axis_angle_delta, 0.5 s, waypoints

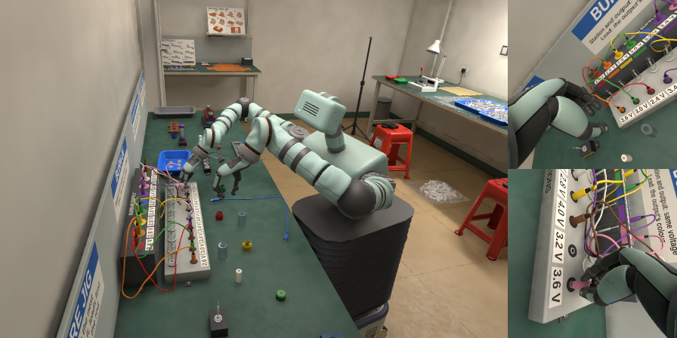R 611 -321 66, 19 -33 -92, 86 50 0, 4, tips 12 30 104, 21 47 105, 5 46 106. L 615 119 252, 0 0 -100, -100 8 0, 21, tips 13 -22 105, 20 -56 106, 5 -56 105. Base. Camera 946 884 747, -42 -79 -45, -89 45 5

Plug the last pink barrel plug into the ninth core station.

right position: -0.1 0.2 -0.4; rotation: -0.85 -0.53 0.02 4.2; gripper: 0.0; thumb: 0.4 1.2 -0.4; index: -0.2 -0.7 -0.3; middle: 0.0 -0.6 -0.3
left position: 0.1 0.0 0.0; thumb: 0.0 0.0 0.0; index: 0.0 0.0 0.0; middle: 0.0 0.0 0.0
base: 0.0 0.0 0.0
